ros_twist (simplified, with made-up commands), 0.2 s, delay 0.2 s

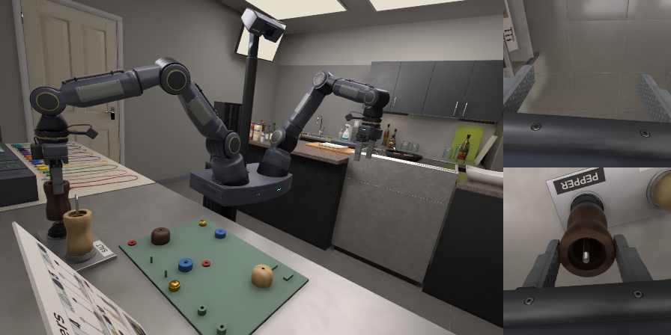R 35 -744 1020, 0 0 -100, 100 -5 0, 55. L 483 167 1139, 0 0 -100, 0 100 0, 110. Base. Camera 838 -842 1291, -67 70 -25, 70 70 11

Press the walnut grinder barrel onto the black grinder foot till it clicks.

right_twist: {linear: {x: 0.002, y: 0.000, z: -0.003}, angular: {x: 0.00, y: 0.00, z: 0.00}}
right_gripper: {position: 0.046}
left_twist: {linear: {x: 0.000, y: 0.000, z: 0.000}, angular: {x: 0.00, y: 0.00, z: 0.00}}
left_gripper: {position: 0.110}
cmd_vel: {linear: {x: 0.000, y: 0.000}, angular: {z: 0.00}}
